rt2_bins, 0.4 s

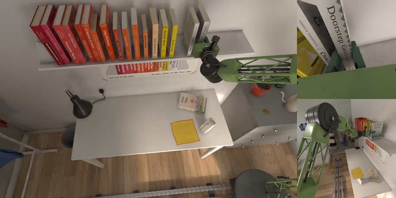R 1017 -387 1522, 45 -89 0, -89 -45 0, 27. Base. Camera 989 369 2093, 20 -46 -87, -93 -37 -2

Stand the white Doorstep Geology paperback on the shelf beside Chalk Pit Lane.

0 128 128 126 129 128 128 163 128 128 128
